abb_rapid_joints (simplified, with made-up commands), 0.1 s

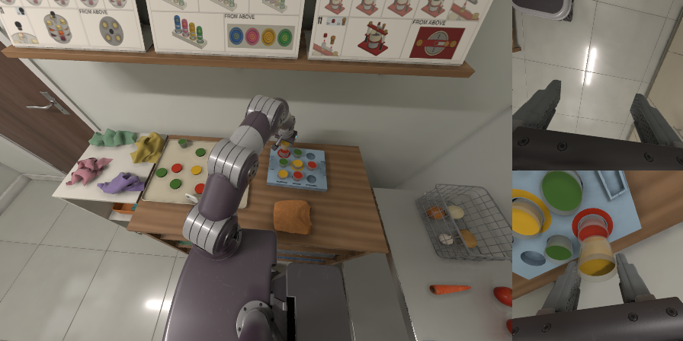R joints 113 50 23 66 2 18 -2, -164 -715 126, -14 -36 -92, 92 -39 1, 49. L joints 43 17 33 100 0 31 -43, 321 431 192, 0 0 -100, 0 100 0, 94. Torso joints 810. Base. Head -86 57. Camera -56 -71 842, 4 -54 -84, -100 -7 0
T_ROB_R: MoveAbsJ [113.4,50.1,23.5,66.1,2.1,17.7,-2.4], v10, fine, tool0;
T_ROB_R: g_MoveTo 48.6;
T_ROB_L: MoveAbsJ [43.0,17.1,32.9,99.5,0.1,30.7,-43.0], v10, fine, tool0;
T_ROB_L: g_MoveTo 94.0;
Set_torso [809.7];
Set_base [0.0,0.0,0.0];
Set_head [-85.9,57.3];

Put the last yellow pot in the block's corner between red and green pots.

T_ROB_R: MoveAbsJ [118.5,54.4,20.6,60.9,0.1,21.1,0.1], v400, fine, tool0;
T_ROB_R: g_MoveTo 42.3;
T_ROB_L: MoveAbsJ [42.9,17.0,32.9,99.5,0.0,30.6,-42.9], v10, fine, tool0;
Set_head [-85.8,57.3];
